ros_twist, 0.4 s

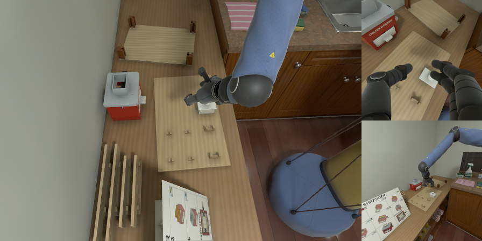R 811 -327 178, 16 -61 -78, -91 -40 13, 44, tips 0 -34 177, 15 33 178, -15 33 178. Base. Camera 983 169 843, -11 -50 -86, -98 18 2

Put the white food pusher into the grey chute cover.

twist: {linear: {x: -0.106, y: 0.000, z: -0.113}, angular: {x: -0.30, y: 0.12, z: -0.54}}
gripper: {position: 0.045}
thumb: {thumb_x: 0.000, thumb_y: 0.000, thumb_z: 0.000}
index: {index_x: 0.000, index_y: 0.000, index_z: 0.000}
middle: {middle_x: 0.000, middle_y: 0.000, middle_z: 0.000}
cmd_vel: {linear: {x: 0.000, y: 0.000}, angular: {z: 0.000}}
